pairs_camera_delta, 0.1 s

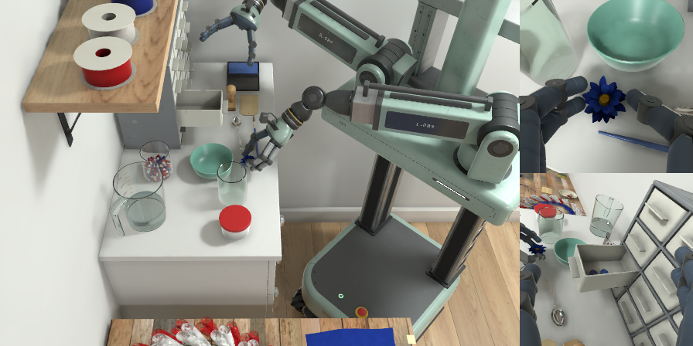R -90 -350 1454, -43 84 -33, -87 -48 -8, 126, tips 0 -75 146, 12 74 147, -12 74 147. L -29 -41 1441, -72 65 27, -28 -62 74, 38, tips 0 28 145, 12 -26 146, -12 -28 147. Camera 1083, 1 -67 -74

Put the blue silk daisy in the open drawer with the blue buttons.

R: position x=+0 y=+0 z=+0 | L: position x=+5 y=-17 z=-15 grip=-16 thumb thumb_x=+0 thumb_y=-2 thumb_z=-1 index index_x=+0 index_y=+1 index_z=+0 middle middle_x=+0 middle_y=+4 middle_z=-1
